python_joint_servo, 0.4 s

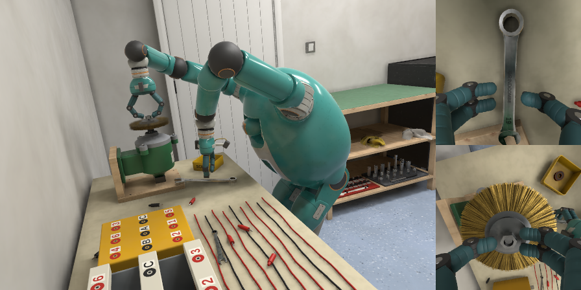R joints 138 35 -76 62 109 -105 -110, 551 -1 1066, -1 -1 -100, -98 18 0, 27, tips 0 -23 130, 12 22 131, -12 21 131. L joints 146 56 -120 132 -85 51 164, 380 96 836, 7 -3 -100, 38 93 0, 30, tips 0 25 130, 12 -23 131, -12 -23 131. Torso joints 379. Base. Camera 614 1166 1282, -25 -92 -29, -95 29 -12
right.servo_j([2.403, 0.614, -1.327, 1.079, 1.898, -1.835, -1.923])
right.gripper.move(0.027)
right.move_thumb(0.000, -0.023, 0.130)
right.move_index(0.012, 0.022, 0.131)
right.move_middle(-0.012, 0.021, 0.131)
left.servo_j([2.545, 0.979, -2.090, 2.305, -1.480, 0.890, 2.865])
left.gripper.move(0.030)
left.move_thumb(0.000, 0.025, 0.130)
left.move_index(0.012, -0.023, 0.131)
left.move_middle(-0.012, -0.023, 0.131)
torso.move(0.379)
base.move(0.000, 0.000, 0.000)

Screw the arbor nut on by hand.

right.servo_j([2.376, 0.605, -1.272, 1.082, 1.851, -1.861, -2.495])
right.gripper.move(0.016)
right.move_thumb(0.000, -0.017, 0.130)
right.move_index(0.012, 0.017, 0.131)
right.move_middle(-0.012, 0.016, 0.131)
left.servo_j([2.546, 0.979, -2.089, 2.305, -1.480, 0.890, 2.864])
left.move_thumb(0.000, 0.024, 0.130)
